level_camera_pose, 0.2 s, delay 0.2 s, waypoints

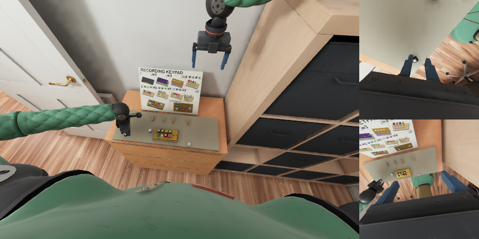R 120 343 495, 0 100 0, 100 0 -10, 110. L -318 734 386, -12 99 -2, 22 0 -98, 31. Camera 804, 0 84 54, 100 0 0
R530586374500600500600500490110 L420684347488599498522500402031

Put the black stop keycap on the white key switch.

L413687347486599498517500401031
